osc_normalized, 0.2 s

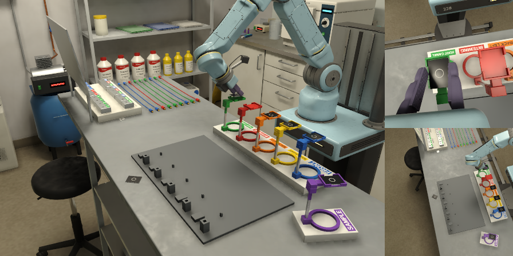R 412 -67 182, -67 6 -74, -2 100 10, 33. Base. Camera 1141 864 612, -45 -78 -44, -87 50 -1

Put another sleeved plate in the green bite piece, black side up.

[-0.013, -0.005, -0.019, -0.001, -0.020, 0.022, 0.96, 0.000, 0.000, 0.000]
